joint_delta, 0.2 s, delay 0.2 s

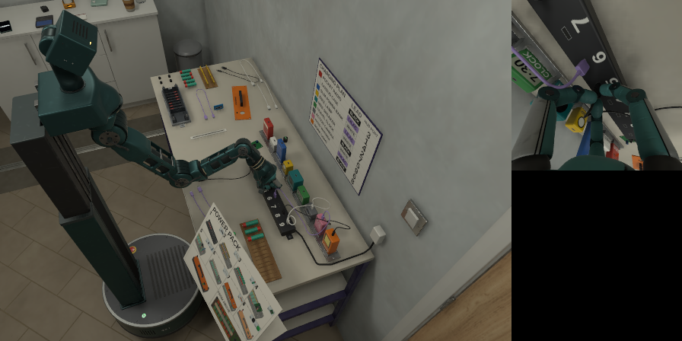R joints 6 26 90 -29 -75 -124, 613 -102 59, 30 3 -95, -49 86 -12, 4, tips 0 -9 136, 12 7 152, -7 4 135. Torso joints 684. Base. Camera 204 -963 1298, 23 59 -77, 94 -35 1

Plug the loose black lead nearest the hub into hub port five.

R500507523504474486496t500512491i500500501m514491487 B500500500
